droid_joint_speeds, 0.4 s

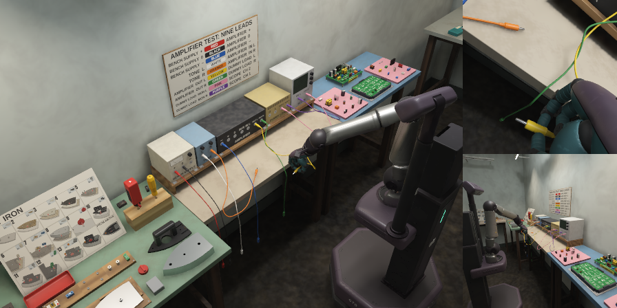R joints -7 4 40 109 -28 50 62, 388 266 829, -15 4 -99, 99 0 -15, 0, tips 18 34 106, 19 55 107, 6 45 63, -10 43 56, -22 42 51. Torso joints 417. Base. Camera -496 1310 2113, 60 -46 -65, -65 -76 -6

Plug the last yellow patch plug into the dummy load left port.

[0.11, -0.12, -0.13, -0.41, 0.35, 0.53, 0.18, 1.00, 0.000, 0.000, 0.000, 0.000, 0.000, 0.000, 0.000, 0.000, 0.000, 0.000, 0.000, 0.000, 0.000, 0.000, 0.000, 0.000, 0.000, 0.000, 0.000]
